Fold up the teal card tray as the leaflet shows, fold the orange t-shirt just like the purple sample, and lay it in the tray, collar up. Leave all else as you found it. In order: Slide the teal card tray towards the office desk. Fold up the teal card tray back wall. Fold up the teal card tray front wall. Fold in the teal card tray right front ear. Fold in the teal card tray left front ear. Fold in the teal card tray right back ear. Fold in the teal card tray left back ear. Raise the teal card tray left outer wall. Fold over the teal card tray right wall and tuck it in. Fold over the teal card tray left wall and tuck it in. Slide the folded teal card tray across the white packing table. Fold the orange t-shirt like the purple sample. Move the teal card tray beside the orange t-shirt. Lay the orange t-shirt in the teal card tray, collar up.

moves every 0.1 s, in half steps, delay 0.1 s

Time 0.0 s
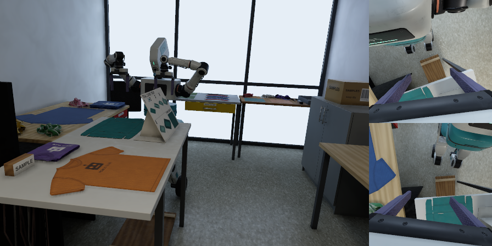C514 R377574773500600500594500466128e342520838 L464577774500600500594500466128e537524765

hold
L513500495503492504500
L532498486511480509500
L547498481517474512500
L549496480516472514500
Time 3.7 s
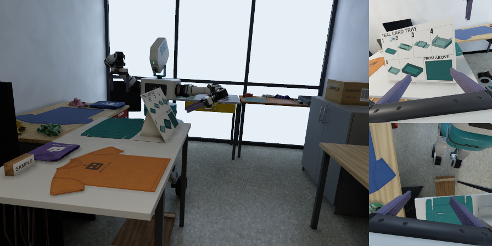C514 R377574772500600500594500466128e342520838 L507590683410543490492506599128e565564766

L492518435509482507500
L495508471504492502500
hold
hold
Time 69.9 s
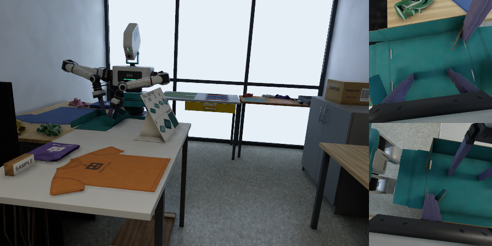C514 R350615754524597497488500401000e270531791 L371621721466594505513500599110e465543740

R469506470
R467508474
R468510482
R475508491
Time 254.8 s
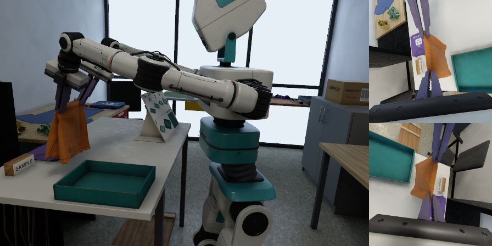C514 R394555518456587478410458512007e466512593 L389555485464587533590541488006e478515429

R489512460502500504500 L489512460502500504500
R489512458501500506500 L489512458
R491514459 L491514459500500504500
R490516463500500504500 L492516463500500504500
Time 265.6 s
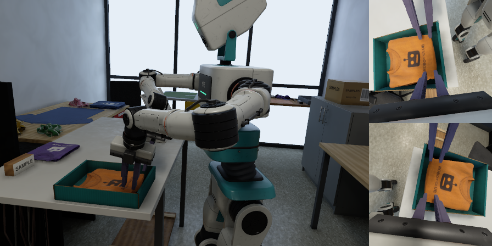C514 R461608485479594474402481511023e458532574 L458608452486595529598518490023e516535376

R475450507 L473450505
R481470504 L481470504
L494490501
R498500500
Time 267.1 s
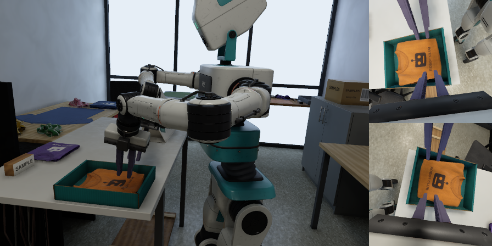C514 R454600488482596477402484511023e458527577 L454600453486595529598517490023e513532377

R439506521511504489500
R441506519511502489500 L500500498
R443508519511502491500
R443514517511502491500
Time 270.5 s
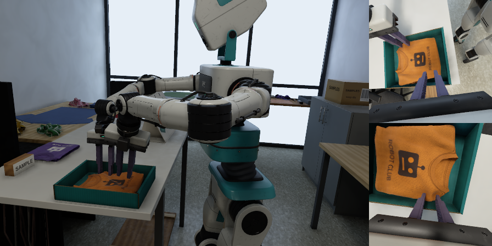C514 R425621497499600496401499514032e457538566 L454600453486595529598517490023e513532377

R500506502500500500490
R500506502502500500490
R500506500502500500490
R500506500500500500490
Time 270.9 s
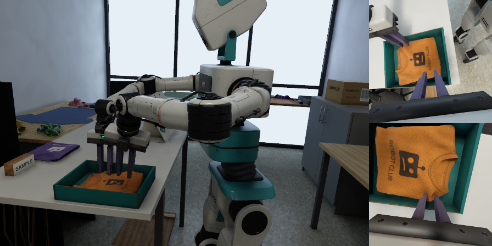C514 R425621497499600496401499513023e457538566 L454600453486595529598517490023e513532377

R500506502500500500490
R500506502500500500491
R502506500502500500492
R502506500502500498494
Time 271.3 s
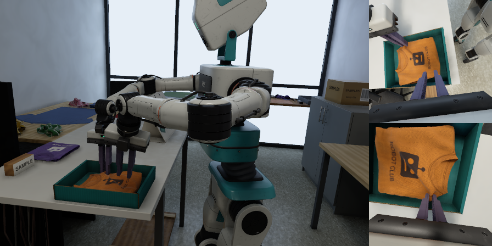C514 R425621497499600496401499514008e457538567 L454600453486595529598517490023e513532377

hold
hold
R500506502500500500500
hold
R500506500500500500490
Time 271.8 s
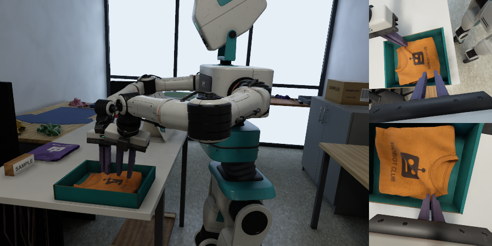C514 R425621497499600496401499513006e457538566 L454600453486595529598517490023e513532377

hold
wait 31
R502498500
R500492496
R499488490498500500500
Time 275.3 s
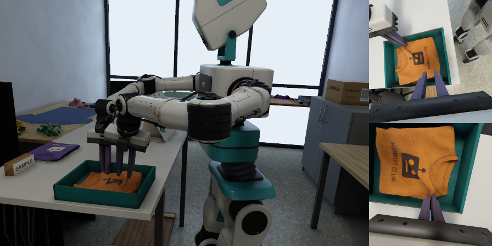C514 R425620497499600496401499513005e457538566 L454600453487595529598517490023e513532377

R498484484494500501500
R497488477490500501500
R497492475490500501500
R497496473490500501500
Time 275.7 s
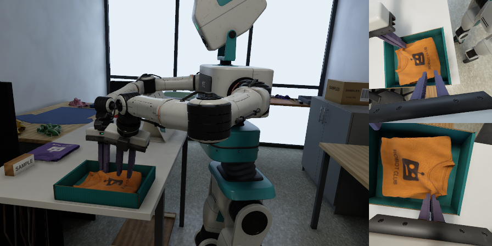C514 R425617493498600491401500514005e457537566 L454600453487595529598517490023e513532377

R497498471490500501500
R497500473492500501500
R495500477492500503500
R496500485
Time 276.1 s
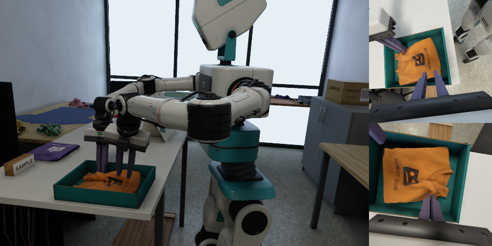C514 R424617487497599484401500513005e457538565 L454600453486595529598517490023e513532377

R500500496498500500500
hold
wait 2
R499500508502500500500
R500500516504500498500
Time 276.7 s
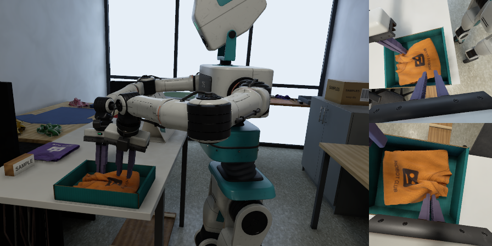C514 R424617486497598483401499513005e457538565 L454600453487595529598517490023e513532377

R500502520504500498500
R498504520504500498500
R498506518504500500500
R498508514504500500500
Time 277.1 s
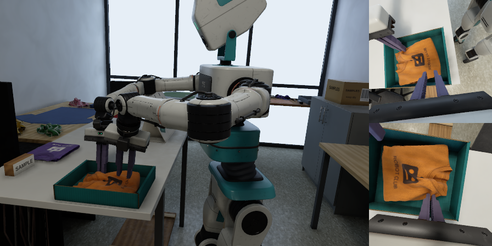C514 R424617490498599485401500513005e457538566 L454600453487595529598517490023e513532377

R499506508
hold
hold
hold
hold
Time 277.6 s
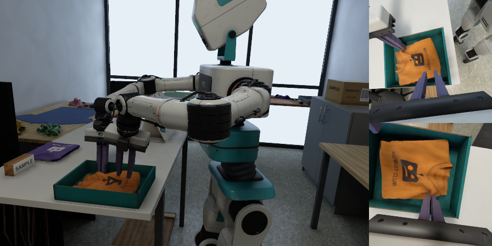C514 R424618492498599487401499513005e457538567 L454600453487595529598517490023e513532377

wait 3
R500500500502500500523
hold
R498500500
hold
hold
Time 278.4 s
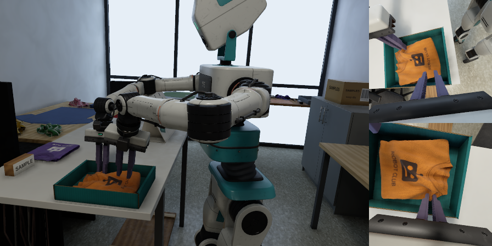C514 R423618492497599488401499513021e457538567 L454600453487595529598517490023e513532377

R500500500
hold
R498500502
R496498502
R490494501
R486492500
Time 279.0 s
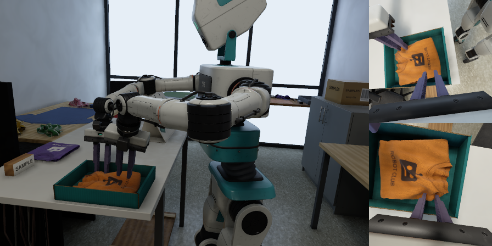C514 R423618492497599488401499513028e457538567 L454600453487595529598517490023e513532377

R484486502498500500500
R479480504496500500500
R481472504494500501500
R488462501492500501500
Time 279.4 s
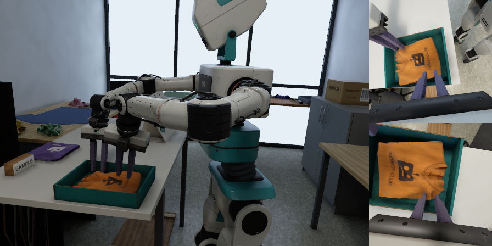C514 R419615492498599486401500513028e457537566 L454600453487595529598517490023e513532377

R496452498490500501500
R507448495488500503500
R517444492484500502500
R525446493484500502500e505480543
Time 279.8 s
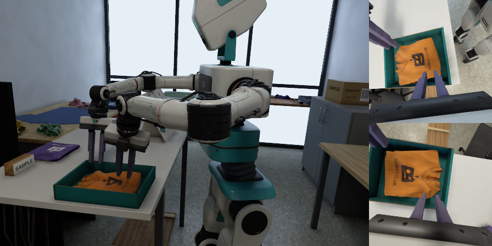C514 R418605492496598479401499513028e457534572 L454600453487595529598517490023e513532377

R519466494490500501500e505486529
R508488497e501496510
Re502498500
hold
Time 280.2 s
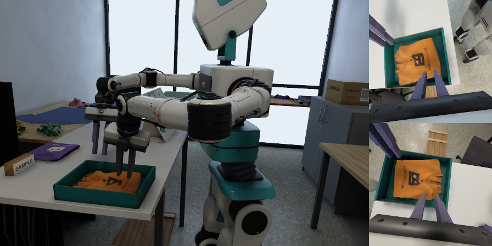C514 R422597491495596471401499514028e458531578 L454600453486595529598517490023e513532377

hold
R512474503500500500540 L504476498500500500540
R523446507500500500540 L506454497500500500540
R529436510500500500540 L509446495500500500540
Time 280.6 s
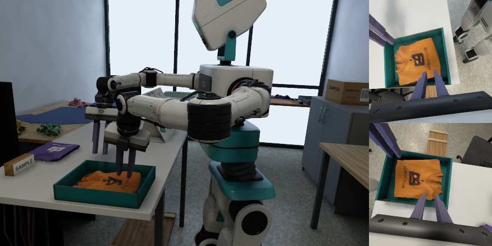C514 R423595491496596471401500514028e458530578 L454598453487595529598517490023e513532377

R533442512500500500540 L511448495500500500540
R539446513500500500540 L509448495500500500540
R545450514500498498540 L509448495500500500540
R549454514500498498540 L509448495500500500540
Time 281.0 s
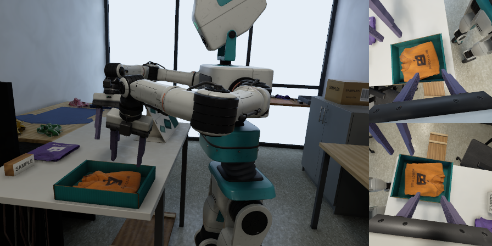C514 R430582493495596471401499514068e460523584 L456587452486595529598517490084e515528376

R551456514500500500540 L509448495500500500525
R553456514500500500540 L509450495
R553458514500500498539 L509448495
R553458514 L509448495e504478500
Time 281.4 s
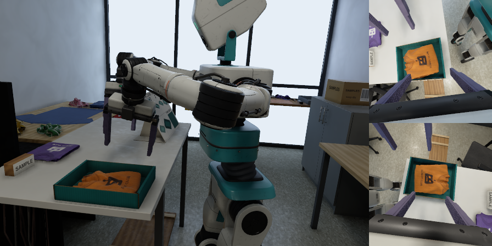C514 R441572497495595471401499513108e462518589 L458575451486595529598518490128e517524376

R549460514 L507452495e504474502
R529476508 L504472497
R508492503 L502492500
R500500500
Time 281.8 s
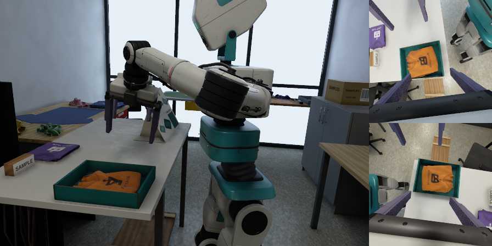C514 R451564500495595470401499513128e464514592 L460565450486595529598518490128e518520376

hold
hold
hold
hold
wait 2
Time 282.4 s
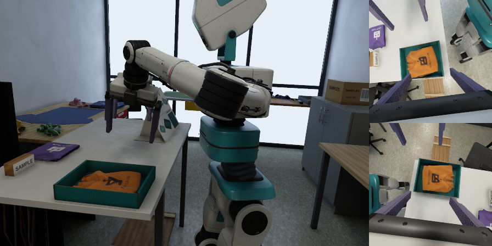C514 R451564500496595471401500513128e464514592 L460565450486595529598518490128e517520376

L500498500
hold
hold
hold
hold
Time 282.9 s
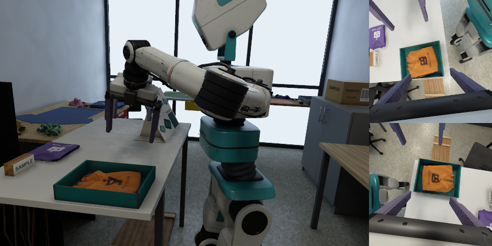C514 R451564500496595471401500513128e464514592 L460565450486595529598518490128e517520376

hold
hold
hold
hold
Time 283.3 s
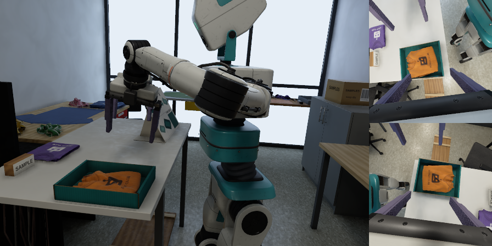C514 R451564500496595471401500513128e464514592 L460565450486595529598518490128e517519376

hold
hold
hold
hold
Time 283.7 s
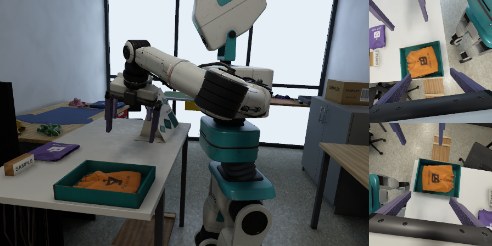C514 R451564500496595471401500513128e464514592 L460565450486595529598518490128e517519376

done
